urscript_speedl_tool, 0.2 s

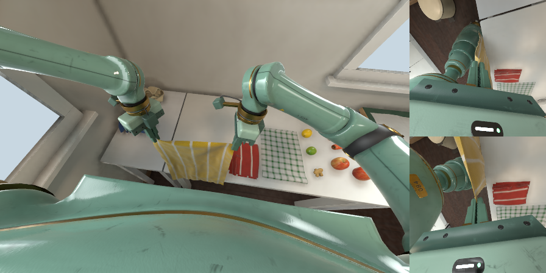R 98 396 195, -12 97 -21, 13 23 97, 2. L -170 403 229, 8 98 -19, 59 11 80, 3. Base. Head 8 60. Camera 746, 0 87 50, 100 0 0

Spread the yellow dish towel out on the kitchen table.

speedl(in_tool([-0.003, 0.099, -0.002, -0.14, -0.04, -0.01]), a=5) # right
rq_move(255) # right
speedl(in_tool([0.050, 0.087, -0.003, -0.11, 0.03, -0.14]), a=5) # left
rq_move(255) # left
set_base([0.000, 0.000, 0.00])
set_head([0.00, 0.00])
